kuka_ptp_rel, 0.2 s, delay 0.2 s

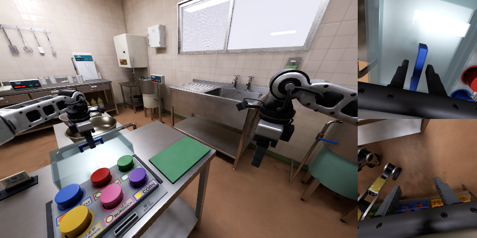R joints 95 62 -76 113 -80 106 8, 388 -265 172, 0 0 -100, 71 -70 0, 69. L joints 93 37 -93 46 -88 91 -38, 587 360 91, 0 0 -100, -74 -68 0, 36. Torso joints 376. Base. Camera 131 -6 429, 89 -6 -45, -7 -100 0

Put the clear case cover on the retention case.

R: PTP_REL {A1 0.01, A2 0.10, A3 0.03, A4 0.11, A5 0.03, A6 -0.01, A7 0.01}
L: PTP_REL {A1 0.76, A2 0.03, A3 0.09, A4 0.09, A5 0.04, A6 0.78, A7 0.06}
L: GRIP(1.4)
